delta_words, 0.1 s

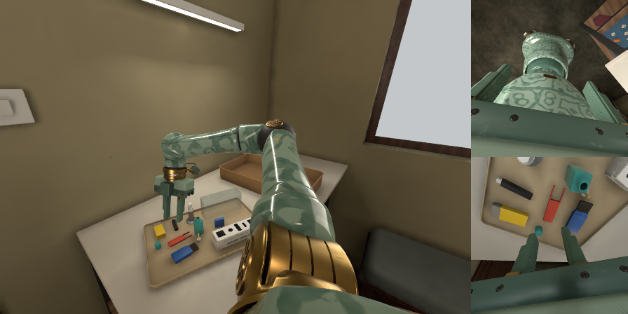R -191 373 472, -8 97 -23, 94 0 -34, 36. L -186 235 -99, 12 99 -1, 16 -1 99, 110. Base. Head -81 21. Camera 470, 0 36 93, 100 0 0

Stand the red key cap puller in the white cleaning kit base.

R right 9 down 28 away 1 tipnear 4 cw 16 tipleft 2 close 3 L right 0 B500500500
